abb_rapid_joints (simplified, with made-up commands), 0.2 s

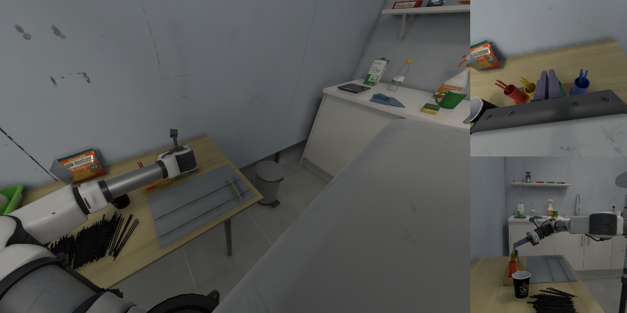R joints -35 98 95 121 152 80 85, 818 -190 152, 91 -5 -42, -6 -100 0, 3. Torso joints 518. Base. Camera 234 -56 570, 58 -50 -64, -66 -75 0
MoveAbsJ [-34.6,98.2,95.2,120.8,151.8,79.5,85.4], v10, fine, tool0;
g_MoveTo 3.0;
Set_torso [518.2];
Set_base [0.0,0.0,0.0];

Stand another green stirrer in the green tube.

MoveAbsJ [-34.6,98.1,95.3,120.9,152.0,79.5,85.3], v10, fine, tool0;
g_MoveTo 18.0;
Set_base [-0.1,0.1,0.0];
